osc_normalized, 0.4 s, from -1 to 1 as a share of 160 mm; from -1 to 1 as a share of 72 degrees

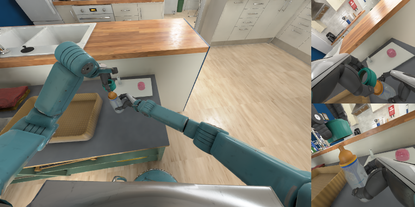R 521 233 61, -13 88 -45, 99 13 -1, 50, tips 16 13 124, 22 78 125, 5 79 125. L 534 236 209, 2 0 -100, -96 -27 -2, 51, tips 15 -11 125, 22 -78 125, 4 -77 125. Base. Camera 169 2 561, 58 1 -81, 2 -100 0

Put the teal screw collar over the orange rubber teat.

[0.000, 0.000, 0.000, 0.000, 0.000, 0.000, 0.27, 0.000, 0.000, 0.000, 0.000, 0.000, 0.000, 0.000, 0.000, 0.000, -0.061, 0.005, -0.200, 0.002, -0.002, -0.035, 0.24, 0.000, 0.000, 0.000, 0.000, 0.000, 0.000, 0.000, 0.000, 0.000, 0.000, 0.000, 0.000]
